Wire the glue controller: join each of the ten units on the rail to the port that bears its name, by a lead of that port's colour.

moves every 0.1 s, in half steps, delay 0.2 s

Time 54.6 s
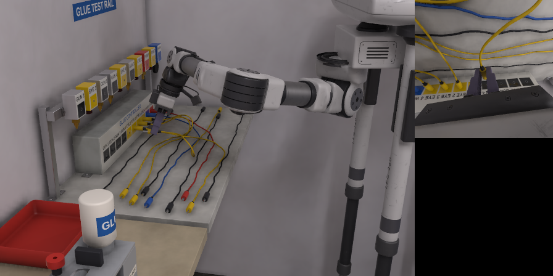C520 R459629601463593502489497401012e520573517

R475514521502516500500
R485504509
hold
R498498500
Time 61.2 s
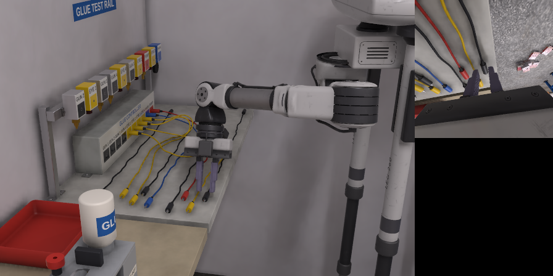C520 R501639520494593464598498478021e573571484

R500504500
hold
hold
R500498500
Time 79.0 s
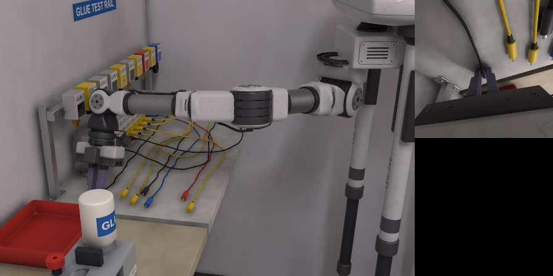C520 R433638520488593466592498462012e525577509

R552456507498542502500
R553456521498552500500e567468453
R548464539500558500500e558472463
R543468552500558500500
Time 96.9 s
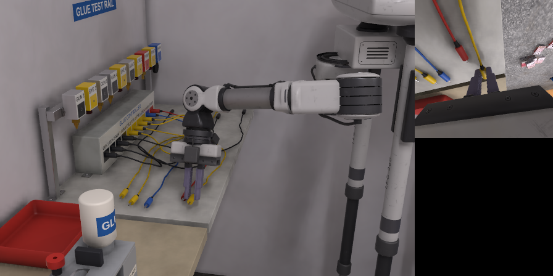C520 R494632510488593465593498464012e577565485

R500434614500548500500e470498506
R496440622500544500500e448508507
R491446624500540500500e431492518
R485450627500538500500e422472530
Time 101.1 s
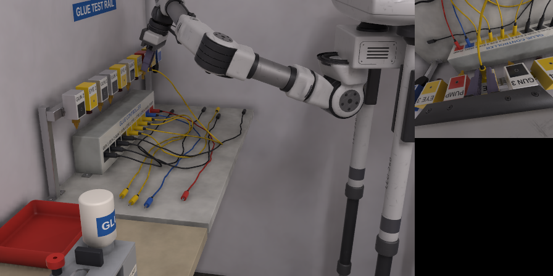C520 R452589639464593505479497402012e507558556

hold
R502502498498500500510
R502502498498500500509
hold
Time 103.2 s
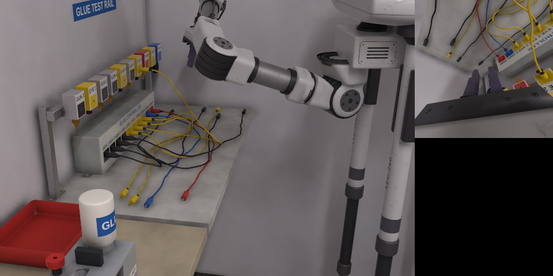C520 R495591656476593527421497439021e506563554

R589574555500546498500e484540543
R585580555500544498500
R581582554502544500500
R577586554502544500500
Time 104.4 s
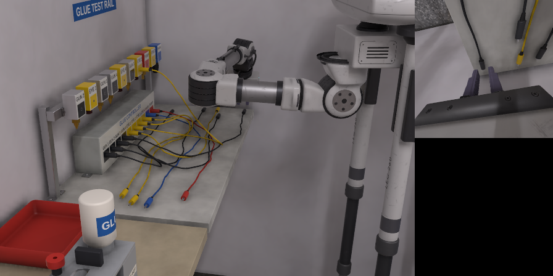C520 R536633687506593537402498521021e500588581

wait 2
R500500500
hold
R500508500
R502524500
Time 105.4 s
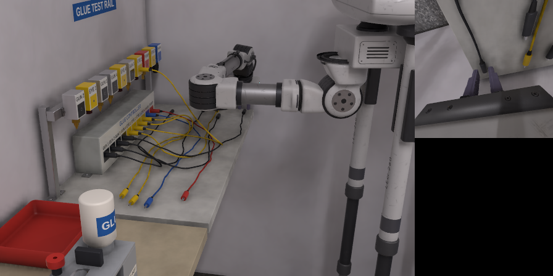C520 R536640688506593537402498521021e501591582

R500510500500500500479
hold
hold
hold
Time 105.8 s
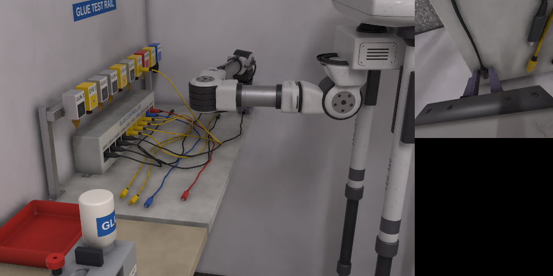C520 R536641688506593537402498521021e501592582

hold
hold
R502492500
R504480500
R506464492500492500500
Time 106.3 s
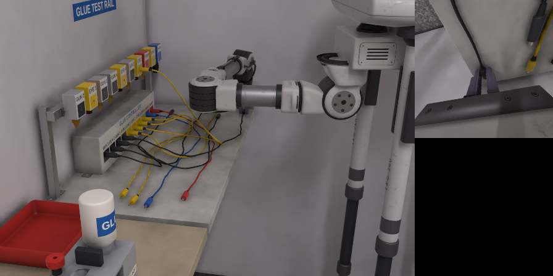C520 R536641688506593537402498521012e501592582

R507454478500478500500
R496444454500462500500
R478434427500452500500e497448434
R457432406498450498500e501450410
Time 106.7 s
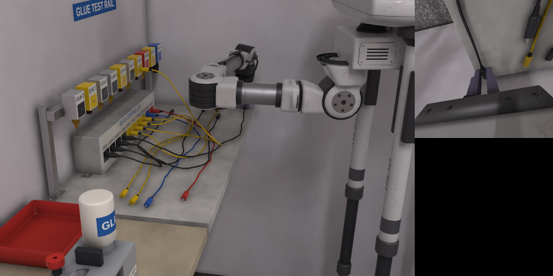C520 R537634685502593537401498512012e500586579

R443436397498454498500e506458394
R433444394498458498500e512472386
R428446392498462500500e520476385
R424450392498462500500e526484387
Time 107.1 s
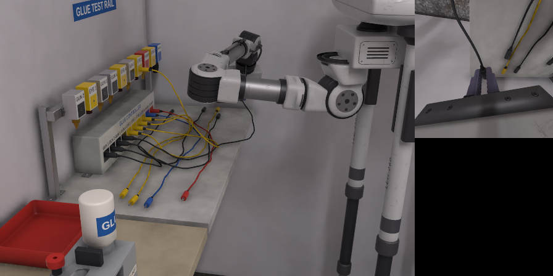C520 R528621666490593536402498478012e502578559

R421452394498464500500e532488390
R419456394500466500500e540490394
R417458394498466500500e543492400
R415458395498466500500e545494410
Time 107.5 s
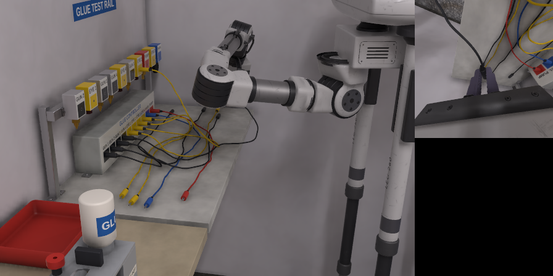C520 R513610645481593532411498454012e508575537

R413460397498466500500e544498420
R413462397500466500500e546496428
R411462399500466500500e543496438
R409464399500466500500e541494448
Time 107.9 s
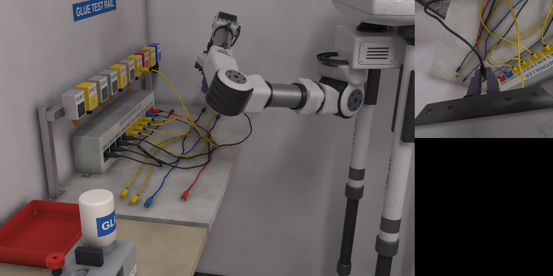C520 R495601621474593526426498432012e517575520

R407466401498466502500e536490458
R403468405498464502500e530486470
R401468409500462500500e521484481
R400472415500462500500e512482493
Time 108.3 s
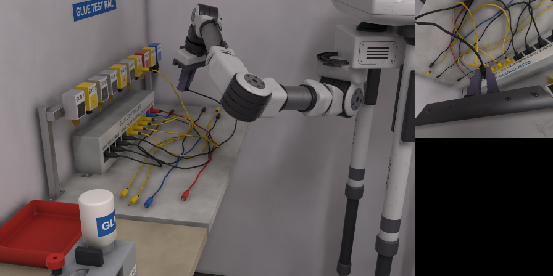C520 R476594601468593519445498417012e525573511

R402478427500462500500e502480504
R413486447498464500500e491482516
R429494472498466500500e485482523
R450500489500476502500e485488521
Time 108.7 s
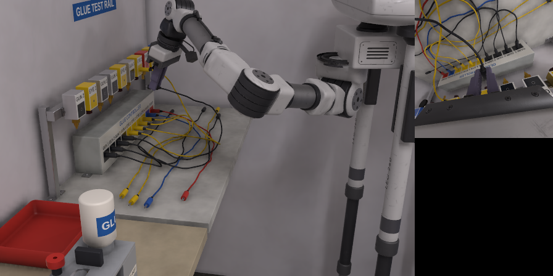C520 R459590587466593511465499406012e525570511

R470502500500488502500
hold
R496500502
hold
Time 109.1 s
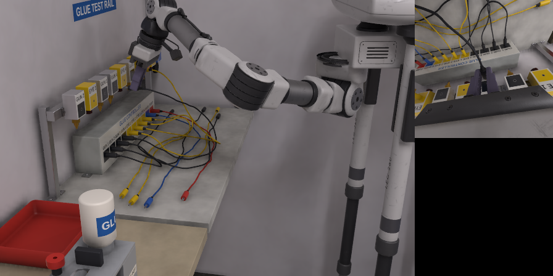C520 R450590584464593506479498402012e523568514

hold
hold
hold
hold
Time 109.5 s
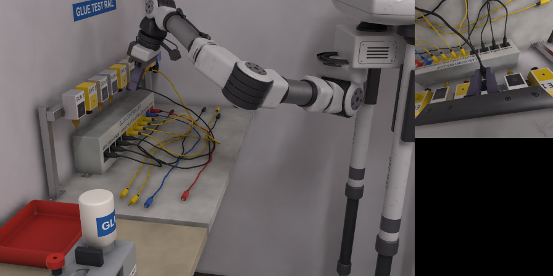C520 R450589584464593506479498402012e523568515

R486500505500500502500
R472500509
R468500508
R474500505502500502500
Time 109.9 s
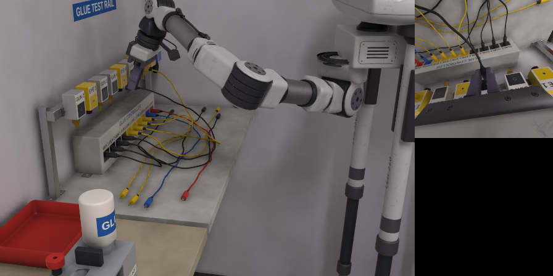C520 R446590585463593506479497402012e522568516

R476498505
R474500507502500504500
R474500507500500504500
R478500507502500508500
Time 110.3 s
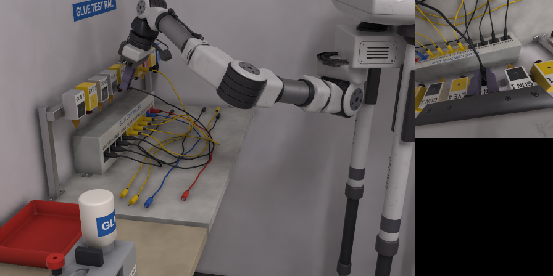C520 R442589586462592506479498402012e520569519

R480500505
R488500503
R496500502500500500500
R502502500500500498500e504492498
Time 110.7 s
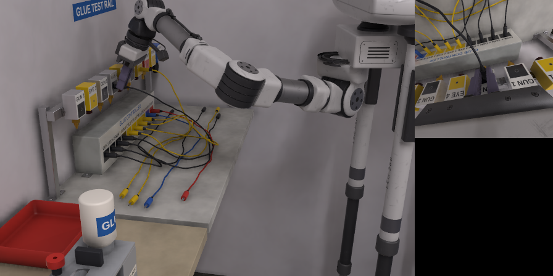C520 R441589586461592506479498402012e519569520

R504502500500500498500
hold
hold
R504502500500500498510
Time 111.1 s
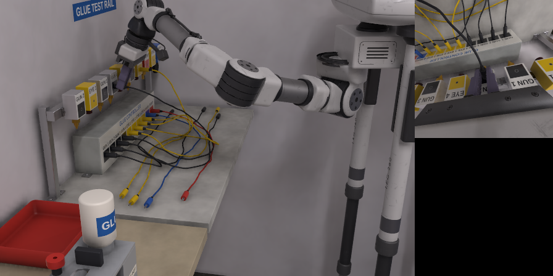C520 R441589586462592506479498402012e519568519

R504502500500500498509
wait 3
R502500500
R506490498
R518472497
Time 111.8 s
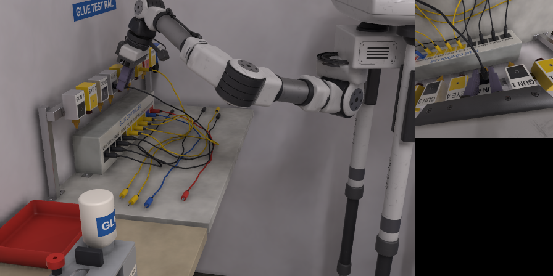C520 R442589586462592506479498402021e520568519

R525466485500492500500
R520476469500480500500
R513490447500464498500
R508496424500454498500e527480475
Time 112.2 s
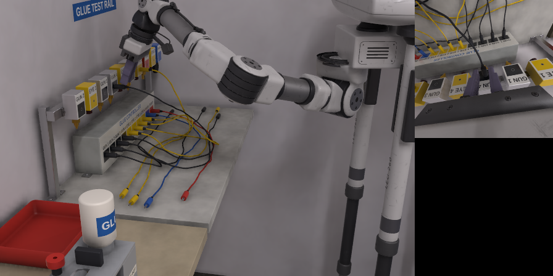C520 R446584582462592503488498401021e522565518

R507500406500446498500
R506510394500444498500
R504524394500442498500
R503540396500442498500e530506468
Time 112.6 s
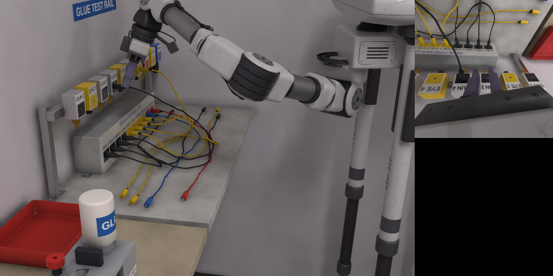C520 R447585563464593489525498403021e528563512

R505554404500440498500e528510469
R505568410500440498500e521518473
R506584420500442498500e513530477
R506598430500442498500e507540480
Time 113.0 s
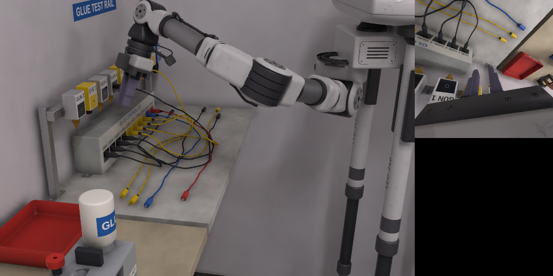C520 R448596544472593476562498421021e533565505

R507606440500442498500e501546486
R507614450500442498500e497552490
R504610458500446500500e492550496
R502598464500450500500e490548499
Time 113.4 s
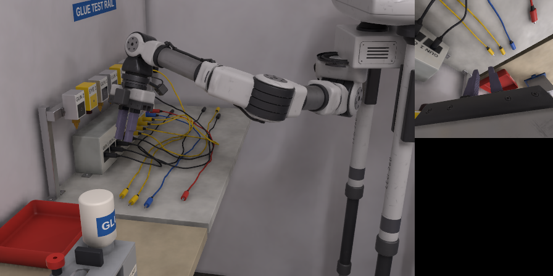C520 R450618532484593467588498452021e534574502

R502574470500458500500e492534502
R499550474502466500500
R497526478500478500500
R497510484
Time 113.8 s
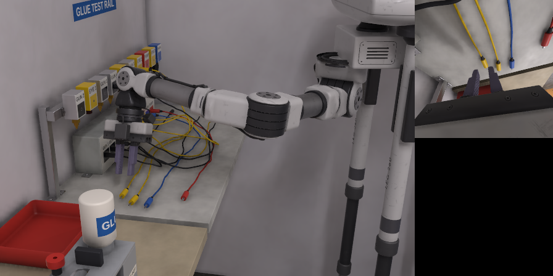C520 R450632526494593464598498478021e532582502

R499502490
hold
hold
hold
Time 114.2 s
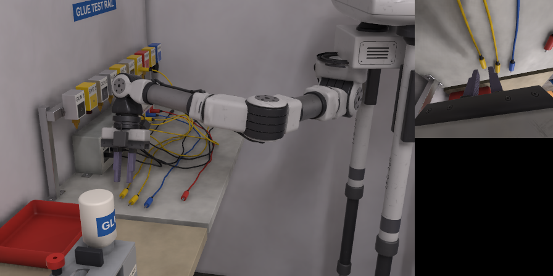C520 R450633525494593463598498480021e532583502

R500514500
R500530500
R500538498
R500534500
R500524500
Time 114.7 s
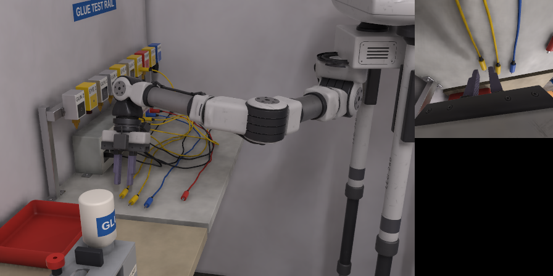C520 R450636525494593463598498480021e532586502

R500514500500498500479
R500506500
hold
hold
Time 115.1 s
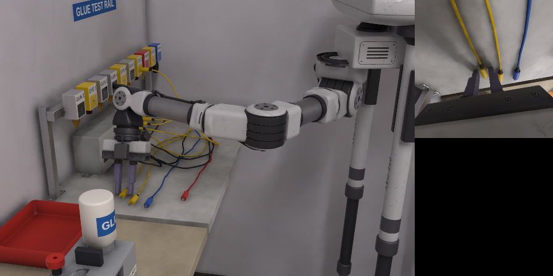C520 R450641524495593463598498480021e532588502

hold
hold
hold
hold
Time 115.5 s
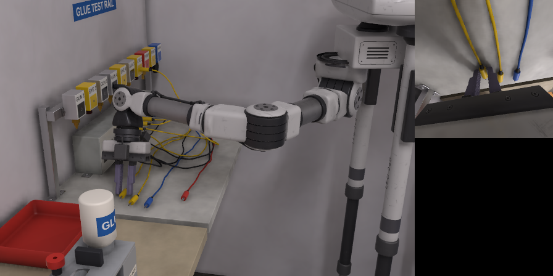C520 R450641524495593463598498481012e532588502

R500498500
R502486500
R506472500500504500500e508480494
R518454505500518500500e521470485
R527440513500532500500e529466479
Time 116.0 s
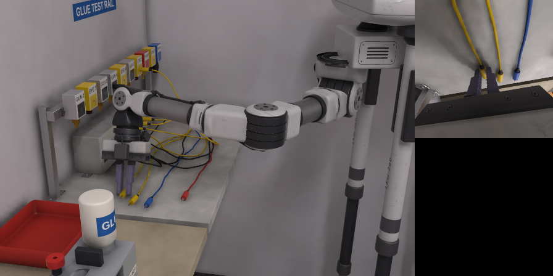C520 R450639524495593463598498480012e532586502

R538422534500546500500e537462476
R545410556500554500500e533458482
R548404577500556500500e530430492
R545408591500554500500e522422503
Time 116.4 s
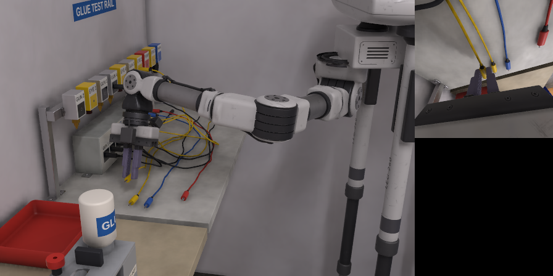C520 R457624531484593467588498453012e539578497

R543412600500554500500e509436511
R540420608500554500500e495458516
R536426614500554500500e483466523
R532432620500554500500e472468533
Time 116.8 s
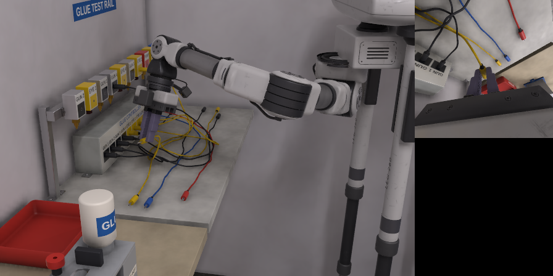C520 R465608547474593473568498427012e542566499

R525438626500556500500e462474540
R517444629500558500500e453480548
R499456630500560500500e443488557
R481468629502562500500e439496563
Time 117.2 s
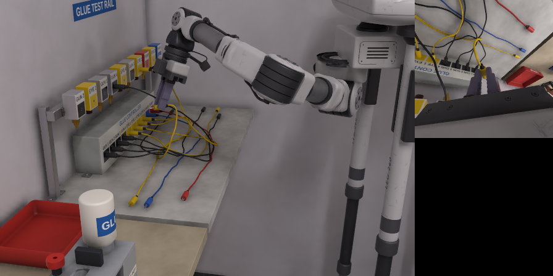C520 R470595572466593485536498407012e534560506

R456482612502558500500e439506565
R435494589502552500500e445516559
R429502556500538502500e458518546
R438504533500526502500e470514534
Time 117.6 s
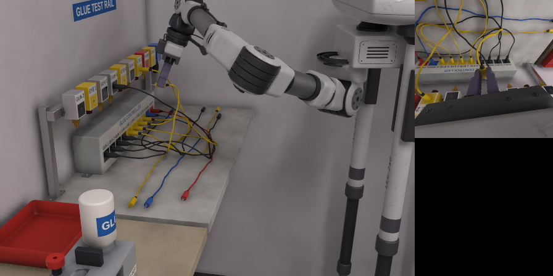C520 R463589597464593501491498400012e522561519

R459502514500512502500
R478500505
hold
hold
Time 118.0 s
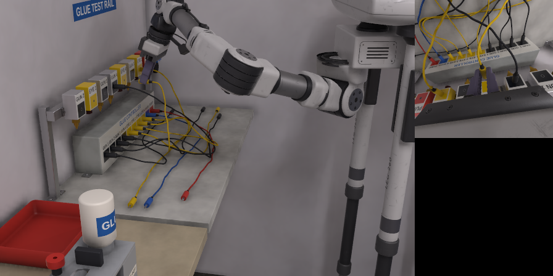C520 R454589602464593505479497402012e518563524

hold
hold
hold
R500502498
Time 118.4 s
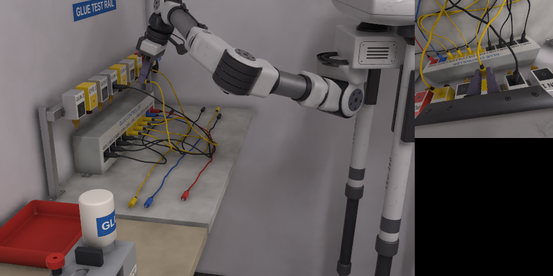C520 R454589602464593505479498402012e518563524

hold
hold
hold
R486498503500502498500
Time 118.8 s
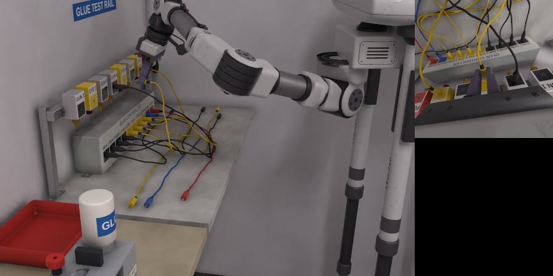C520 R454590602464593505479498402012e518563524

R472500507500502496500
R468500508500500496500
R474502507
R476500505500500502500
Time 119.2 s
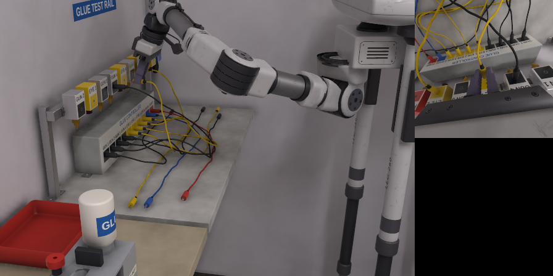C520 R449590603466594506479498402012e516563527

R474500505
R470498506502500504500
R470500506502500506500
R476500505e500496504
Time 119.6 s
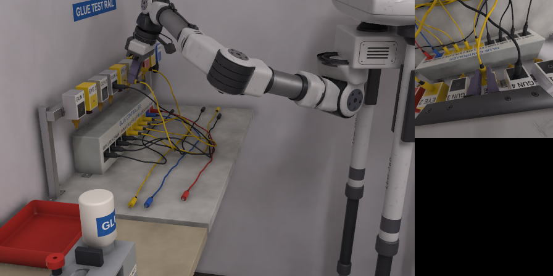C520 R445589604466594506478498402012e514564530

hold
R496502500500498502500
R504502498500498498500
hold
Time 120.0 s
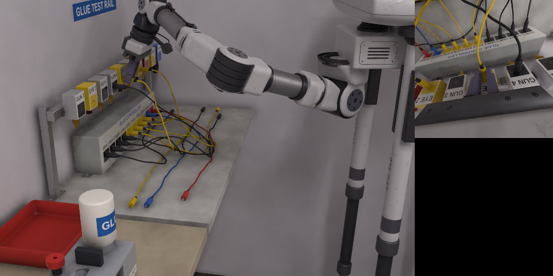C520 R444589604465593506478498402012e514563531

R504502498
R504502498
hold
hold
R504502498498500498510
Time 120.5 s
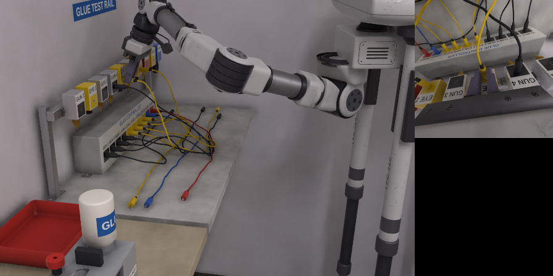C520 R444589604465593506479498402012e514563531

R504502498498500498509
hold
hold
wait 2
R508490498
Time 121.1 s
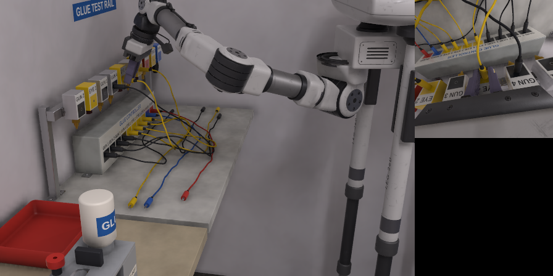C520 R444589604465594505479498402021e514563531

R520472495
R538466502500508500500
R557478517500520500500
R574496542498532502500e507498488
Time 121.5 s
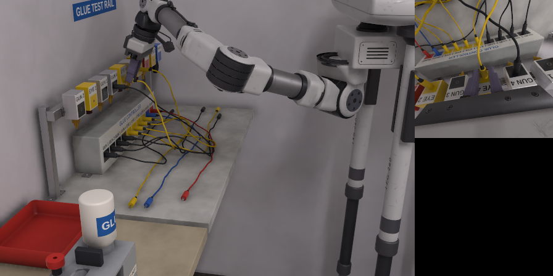C520 R447586603466594505479498402021e515561529

R583504566498538502500
R585508589498542502500
R581514600500544500500e480504535
R572520608500544502500e476504547
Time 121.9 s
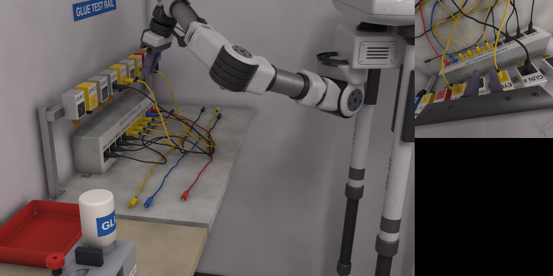C520 R464585616467593513454496411021e515562530

R566522614500544502500e471506559
R560530617498546502500e466514570
R550536619500546502500e466522576
R538544618500548502500e468528580
